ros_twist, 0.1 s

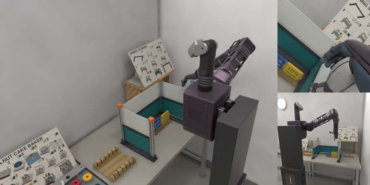R 370 -406 367, 18 9 -98, 98 7 18, 41, tips 13 12 105, 18 66 105, 4 66 105, -10 67 102, -23 68 92. Base. Camera -351 849 1157, 59 -63 -50, -75 -65 -7

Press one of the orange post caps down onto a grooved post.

twist: {linear: {x: -0.001, y: -0.142, z: 0.004}, angular: {x: -0.18, y: 0.43, z: -0.14}}
gripper: {position: 0.041}
thumb: {thumb_x: 0.000, thumb_y: 0.000, thumb_z: 0.000}
index: {index_x: 0.000, index_y: 0.000, index_z: 0.000}
middle: {middle_x: 0.000, middle_y: 0.000, middle_z: 0.000}
ring: {ring_x: 0.000, ring_y: 0.000, ring_z: 0.000}
little: {little_x: 0.000, little_y: 0.000, little_z: 0.000}
cmd_vel: {linear: {x: 0.000, y: 0.000}, angular: {z: 0.00}}
